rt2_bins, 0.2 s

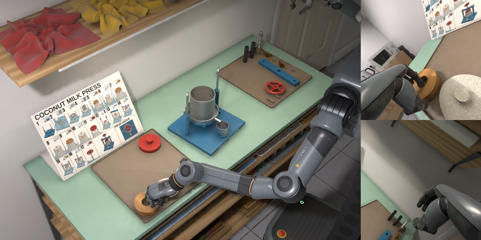R 490 -403 1162, 34 1 -94, 94 0 34, 27, tips 17 25 123, 25 68 124, 6 68 125, -13 40 66. L 516 637 812, 7 14 -99, -69 -70 -15, 13, tips 16 -24 123, 25 -65 125, 6 -44 68, -13 -41 59. Base. Camera -144 1377 2236, 42 -57 -70, -81 -59 0

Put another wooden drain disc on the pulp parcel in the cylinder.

0 128 128 128 128 128 128 184 128 128 128 128 128 128 128 128 128 128 128 128 128 127 139 128 128 128 254 128 131 128 129 125 129 128 128 128 128 128 128 128 128 128
